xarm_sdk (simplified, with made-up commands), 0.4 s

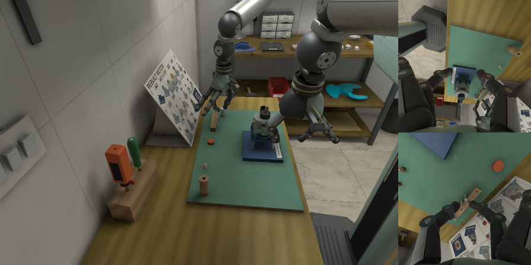R 599 -107 957, 2 3 -100, 70 71 3, 17, tips 0 -18 145, 23 102 129, 0 16 146, -23 103 129. L 383 235 1079, 4 -17 -98, 98 21 0, 46, tips 0 33 145, 23 -102 130, 0 -31 146, -23 -102 130. Base. Camera 489 771 1459, 19 -79 -58, -98 -20 -4
right.set_servo_cartesian([598.9, -107.5, 957.3, 178.1, -0.2, 135.3])
right.set_gripper_position(116)
right.move_thumb(0.0, -18.5, 144.6)
right.move_index(23.0, 102.3, 129.2)
right.move_middle(0.0, 16.5, 146.4)
right.move_ring(-23.0, 102.6, 129.0)
left.set_servo_cartesian([382.9, 234.8, 1079.0, -180.0, 10.2, 102.0])
left.set_gripper_position(308)
left.move_thumb(0.0, 32.9, 144.8)
left.move_index(23.0, -101.6, 130.2)
left.move_middle(0.0, -30.5, 146.2)
left.move_ring(-23.0, -101.6, 130.2)
base.move(0.0, 0.0, 0.0)

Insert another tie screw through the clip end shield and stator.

right.set_servo_cartesian([616.2, -118.6, 922.9, 178.0, 0.3, 134.3])
right.set_gripper_position(118)
right.move_thumb(0.0, -18.6, 144.6)
right.move_index(23.0, 102.0, 129.2)
right.move_middle(0.0, 16.6, 146.4)
right.move_ring(-23.0, 102.9, 128.6)
left.set_servo_cartesian([382.6, 234.8, 1079.2, -180.0, 10.1, 102.0])
left.set_gripper_position(310)
left.move_thumb(0.0, 33.6, 144.9)
left.move_index(23.0, -103.1, 129.5)
left.move_middle(0.0, -30.6, 146.4)
left.move_ring(-23.0, -103.1, 129.5)
base.move(-0.1, 0.0, 0.0)
